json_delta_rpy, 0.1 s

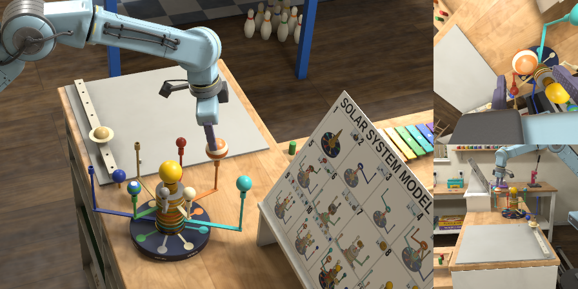R 699 -96 242, 20 -4 -98, -36 -93 -3, 72. Base. Camera 239 -1226 1236, 29 70 -66, 94 -35 4

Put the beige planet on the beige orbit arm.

{"arm": {"position": {"x": -10.9, "y": 16.9, "z": -4.4}, "rotation": {"roll": -0.2, "pitch": 0.2, "yaw": -1.8}}}
